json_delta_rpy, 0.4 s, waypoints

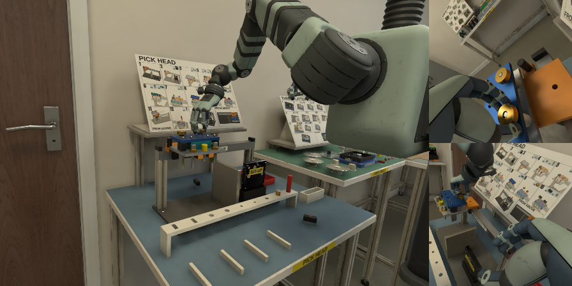R 379 -148 398, -29 50 -82, 87 50 -1, 35, tips 12 15 104, 20 63 105, 5 64 105, -9 34 55. L 479 208 277, -1 -1 -100, 39 -92 0, 26, tips 13 -20 105, 20 -58 105, 6 -58 105, -9 -34 55. Base. Camera -170 629 401, 79 -58 -21, -58 -81 5

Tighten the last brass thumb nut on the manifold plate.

{"right": {"position": {"x": -0.2, "y": 0.0, "z": 0.1}, "rotation": {"roll": -0.1, "pitch": 0.0, "yaw": 0.0}, "thumb": {"thumb_x": 0.1, "thumb_y": -0.1, "thumb_z": 0.0}, "index": {"index_x": 0.0, "index_y": 0.1, "index_z": 0.0}, "middle": {"middle_x": 0.0, "middle_y": 0.4, "middle_z": 0.0}, "ring": {"ring_x": 0.0, "ring_y": 0.1, "ring_z": -0.7}}, "left": {"position": {"x": 0.4, "y": 2.0, "z": 0.0}, "rotation": {"roll": 0.1, "pitch": -0.4, "yaw": -37.3}, "grip": 0.17, "thumb": {"thumb_x": 0.6, "thumb_y": -11.3, "thumb_z": -2.9}, "index": {"index_x": -1.0, "index_y": 4.2, "index_z": -0.9}, "middle": {"middle_x": -0.1, "middle_y": 4.4, "middle_z": -1.4}, "ring": {"ring_x": 0.0, "ring_y": 0.0, "ring_z": -2.0}}, "base": {"forward": 0.0, "left": 0.1, "turn_left": 0.0}}
